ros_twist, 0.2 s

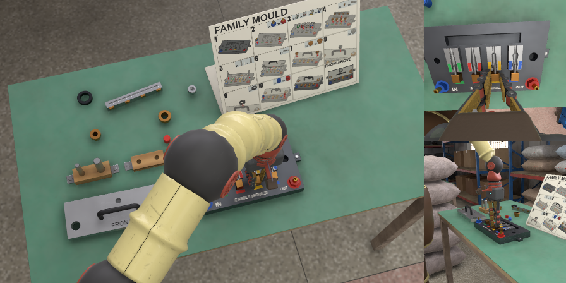R 252 -537 61, 0 1 -100, -33 -94 -1, 18. Base. Camera -99 -149 1433, 33 -23 -91, -56 -83 1

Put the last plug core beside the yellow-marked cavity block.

twist: {linear: {x: 0.000, y: 0.000, z: 0.000}, angular: {x: 0.00, y: 0.00, z: 0.00}}
gripper: {position: 0.029}
cmd_vel: {linear: {x: 0.000, y: 0.000}, angular: {z: 0.00}}
